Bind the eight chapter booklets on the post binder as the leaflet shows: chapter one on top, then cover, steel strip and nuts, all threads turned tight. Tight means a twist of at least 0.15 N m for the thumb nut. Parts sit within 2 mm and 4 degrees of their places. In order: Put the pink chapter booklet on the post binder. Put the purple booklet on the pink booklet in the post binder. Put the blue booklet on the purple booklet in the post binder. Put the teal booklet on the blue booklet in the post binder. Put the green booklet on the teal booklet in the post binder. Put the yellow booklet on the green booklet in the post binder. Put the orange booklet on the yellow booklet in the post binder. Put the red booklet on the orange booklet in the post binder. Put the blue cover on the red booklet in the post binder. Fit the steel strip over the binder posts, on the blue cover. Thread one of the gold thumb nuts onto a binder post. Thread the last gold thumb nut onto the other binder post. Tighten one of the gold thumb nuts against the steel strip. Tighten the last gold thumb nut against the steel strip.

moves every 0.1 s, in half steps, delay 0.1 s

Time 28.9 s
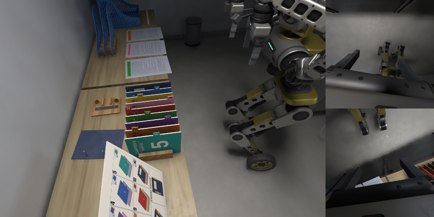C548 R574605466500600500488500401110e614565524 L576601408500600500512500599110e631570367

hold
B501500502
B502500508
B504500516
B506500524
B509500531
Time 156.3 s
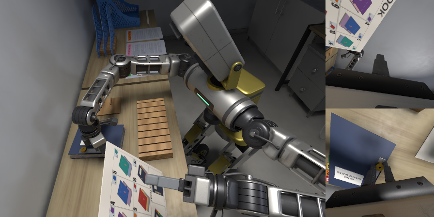C548 R427671351499600500542501409022e448615420 L484602291402498519494409458000e609614273

R500500500498608500500
R500500500498608500500e502486500
R500500500500608500500
R500500500500608500500
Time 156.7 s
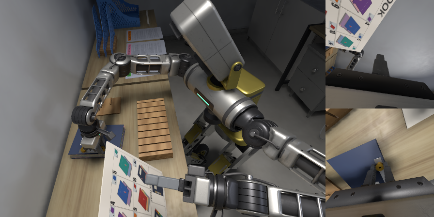C548 R427671351500600500464500407022e448613420 L484602291402498519494409458000e609614273

R500500500500606500500
R500500500500606500500
R500500500500608502500
R500500500500608502500
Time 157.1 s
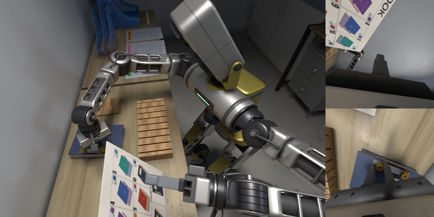C548 R427671351500600500408500460022e448612419 L484602291402498519494409458000e609614273

R500500500500608500500e505486497
R500500500500608502500
R500500500500608502500
R500500500500608500500
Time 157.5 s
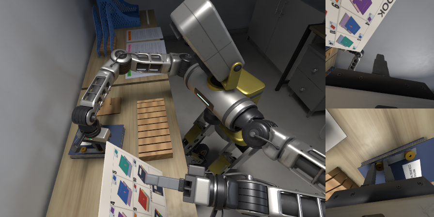C548 R427671351499600500412499547022e449609419 L484602291402498519494410458000e609614273

R500500500500608500500
R500500500500608500500
R500500500500608500500
R500500500500608502500e505484495
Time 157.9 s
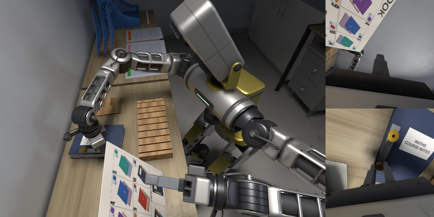C548 R427671351500600501472499596022e450608418 L484602291402498519494409458000e609614273

R500500500500608502500
R500500500500608500500
R500500500498608500500
R500500500498606500500
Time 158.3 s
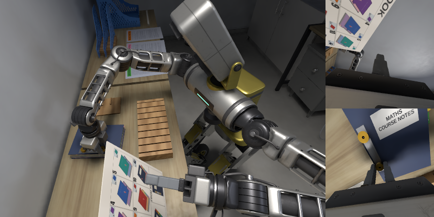C548 R427671351500600500541500591022e451605418 L484602291402498519494409458000e609614273

R500500500500606500500e508482491
R500500500500608500500
R500500500500608500500
R500500500500600500500
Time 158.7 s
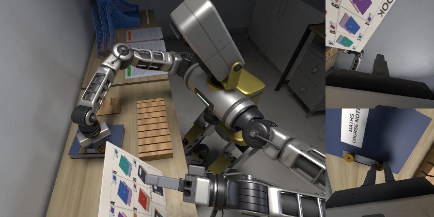C548 R427671351500600500594500535022e452601417 L484602291402498519494409458000e609614273

R500500500500564500500
R500500500500524500500
hold
hold
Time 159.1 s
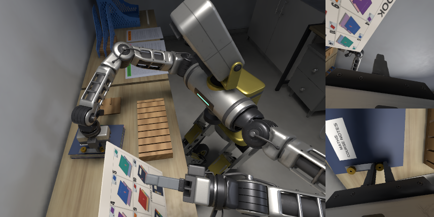C548 R427671351500600500600500507022e453600416 L484602291402498519494409458000e609614273

hold
L500502502
L499506506496502501500
L499512512490506500500
L498520520486510499500
L496524530482514500500e481546482
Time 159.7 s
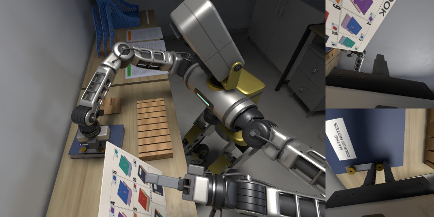C548 R427671351500600500600500507022e453600416 L484605294403499523492407464000e608618272

L493530542475516501500e472552478
L488532557471520502500e460552477
L485536568465524503500e448550475
Re500500500 L483536580458528503500e438544477
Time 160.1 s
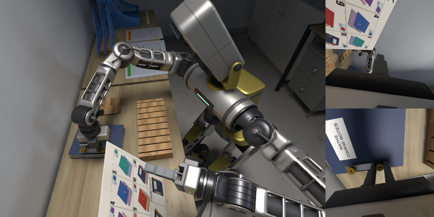C548 R427671351500600500600500507022e453600416 L482612305407504537490401486000e600629267

L483536590454532505500e425534476
L486536597450532506500e421520479
L490538596447532507500e422506483
L493536591447532509500e423496488
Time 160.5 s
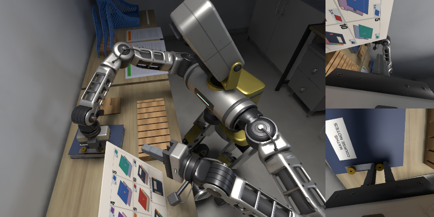C548 R427671351500600500600500507022e453600416 L479620325418517554496403525000e584634262

L495534583449530510500e422494492
L499534571453526508500e431488496
L501530555458520507500e443480500
L501522541466516507500e459478500
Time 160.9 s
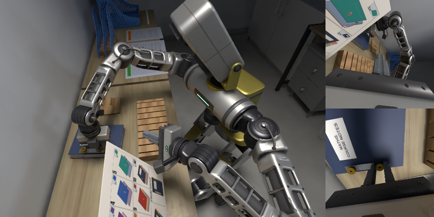C548 R427671351500600500600500507022e453600416 L478627341427533560510418557000e569631261

L502516527474512505500e469486502
L501510515485506501500e482492500
L499504506e492494500
L500502502500500500500
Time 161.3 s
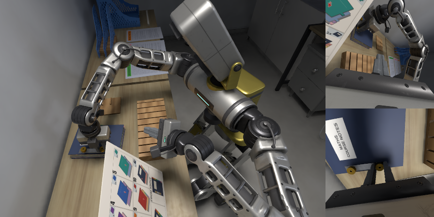C548 R427671351500600500600500507022e453600416 L478629345430539559515426566000e564629262

hold
hold
R500500500500456500510 L490512510494496499500
R500500500500410500500 L476524526488492498500
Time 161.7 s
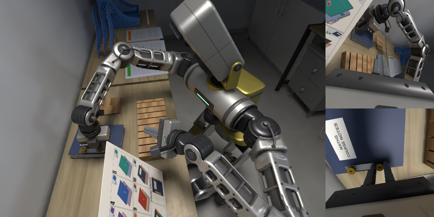C548 R427671351500600500596500529032e453601417 L477631346429541557513428568000e563628262

R500500500500392500500 L463536541483486494500
R500500500500392500500 L453544547479482493500
R500500500500392500500 L448550552475480493500
R498500500500390500500 L448550552475478493500
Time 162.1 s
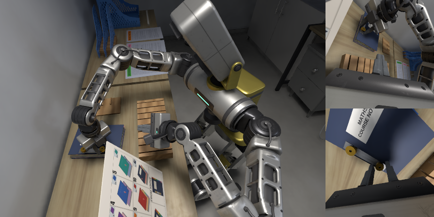C548 R427671351500600500554500584032e451604418 L468640355425551543502438579000e540627268

R500500500500390500500e498506502 L450550555475480493500
R500500500500392500500 L450550555475480493500
R500500500500392500500 L450550555473480490500
R500502500500390500500 L450548555473480490500
